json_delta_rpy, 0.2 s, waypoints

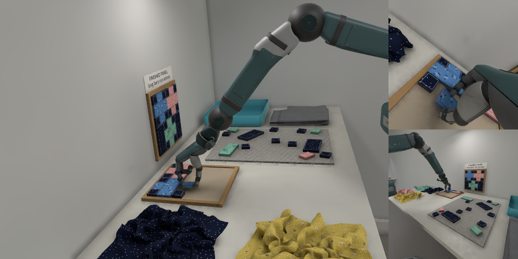R 724 -140 31, 4 11 -99, 92 -39 -1, 19, tips 15 22 124, 15 69 126, 6 44 72. Base. Camera 685 837 518, 0 -95 -30, -99 3 -10

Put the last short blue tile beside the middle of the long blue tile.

{"arm": {"position": {"x": 1.7, "y": 4.0, "z": -7.1}, "rotation": {"roll": 0.1, "pitch": -0.3, "yaw": 0.0}, "grip": 0.18, "thumb": {"thumb_x": 0.0, "thumb_y": 2.0, "thumb_z": -0.3}, "index": {"index_x": 0.1, "index_y": -1.4, "index_z": -0.2}, "middle": {"middle_x": -0.1, "middle_y": 0.0, "middle_z": 0.3}}}
